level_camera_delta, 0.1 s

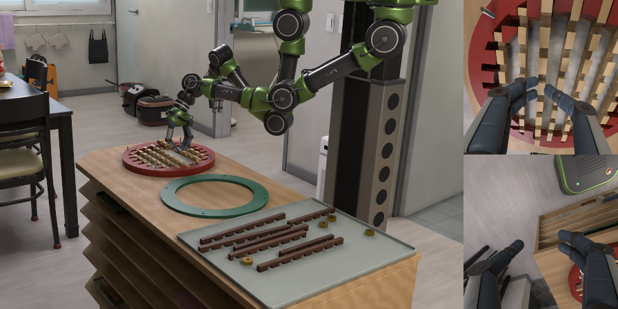R -57 559 2275, 0 100 0, 35 0 -94, 54, tips 0 -36 145, 12 35 147, -12 35 147. L -171 637 1946, 5 100 2, -82 5 -57, 7, tips 0 13 145, 12 -12 146, -12 -11 147. Base. Camera 1527, 1 32 95, 100 -3 0

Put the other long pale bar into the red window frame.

R500500500500500500499t500500500i500500499m500500499 L499501500501500500493t500489495i500509496m500512495 B500500500
